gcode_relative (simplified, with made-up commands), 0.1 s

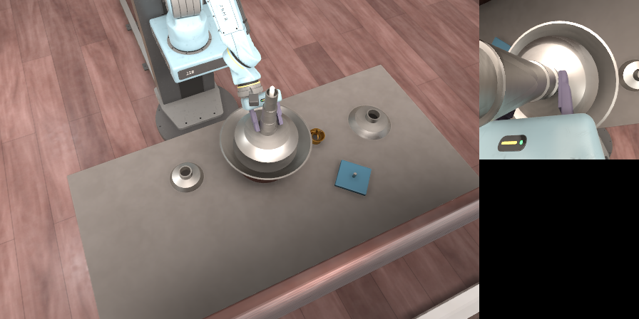R 606 20 194, 72 -5 -69, -7 -100 0, 58. Base. Camera 1092 -260 991, -45 21 -87, 41 91 1

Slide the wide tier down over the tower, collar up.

G91 G1 X0.0 Y0.0 Z0.0 A0.0 B0.0 C0.0 S63.4
